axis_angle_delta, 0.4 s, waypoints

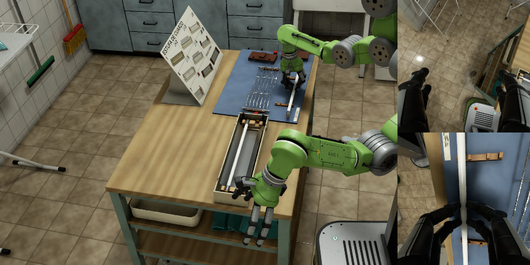R 319 -499 42, -13 3 -99, 97 -22 -14, 7, tips 18 -11 146, 18 11 146, -18 12 145, -18 -11 146. L 504 398 274, 43 8 -90, 21 -98 1, 126, tips 18 74 147, 18 -74 147, -18 -74 147, -18 74 147. Base. Camera 464 1168 1246, 13 -75 -65, -99 -9 -10

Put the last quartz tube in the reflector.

right position: 1.9 3.2 6.8; rotation: 0.61 0.72 0.32 0.1; gripper: 0.0; thumb: 0.0 0.6 -0.2; index: 0.0 -1.1 -0.5; middle: 0.0 -0.9 -0.4; ring: 0.0 1.1 -0.5
left position: 0.0 0.0 0.0; rotation: -0.93 -0.37 -0.06 0.1
base: 0.0 0.0 0.0
